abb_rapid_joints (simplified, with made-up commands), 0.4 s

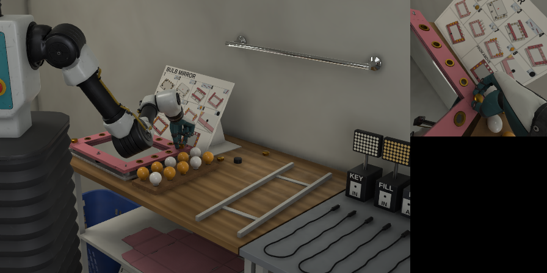R joints 10 28 88 14 -63 24, 493 -442 57, 0 1 -100, 93 -38 0, 15, tips 16 32 124, 24 59 124, 6 66 126, -10 42 57, -22 41 52. Torso joints 399. Base. Camera -1443 -607 779, 94 3 -34, 3 -100 -1
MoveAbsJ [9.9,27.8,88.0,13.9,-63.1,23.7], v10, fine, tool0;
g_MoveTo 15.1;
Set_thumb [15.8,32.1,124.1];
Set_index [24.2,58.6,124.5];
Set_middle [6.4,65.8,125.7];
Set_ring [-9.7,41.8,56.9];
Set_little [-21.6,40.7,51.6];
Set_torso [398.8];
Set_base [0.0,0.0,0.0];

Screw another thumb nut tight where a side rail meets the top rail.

MoveAbsJ [10.7,25.3,87.3,5.3,-66.1,33.7], v100, fine, tool0;
g_MoveTo 0.1;
Set_thumb [18.5,59.7,113.0];
Set_index [20.9,46.8,120.8];
Set_middle [5.4,46.0,117.2];
Set_ring [-10.3,42.7,56.1];
Set_little [-21.5,41.4,50.7];
Set_base [0.0,0.1,0.0];
